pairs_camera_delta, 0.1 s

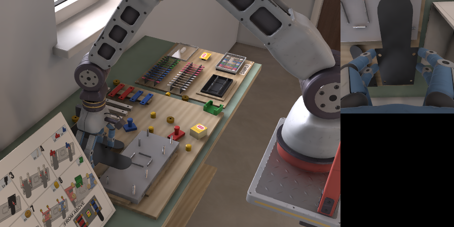R -205 104 1267, -7 82 56, -41 49 -77, 85, tips 18 -51 147, 18 50 147, -18 50 147, -18 -50 147. Camera 899, 6 -83 -56

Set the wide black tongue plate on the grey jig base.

position x=+41 y=+10 z=-17 rotation rx=-0.1 ry=+0.2 rz=-0.2 grip=-15 thumb thumb_x=+0 thumb_y=+4 thumb_z=+0 index index_x=+0 index_y=-6 index_z=+0 middle middle_x=+0 middle_y=-6 middle_z=+0 ring ring_x=+0 ring_y=+7 ring_z=+0
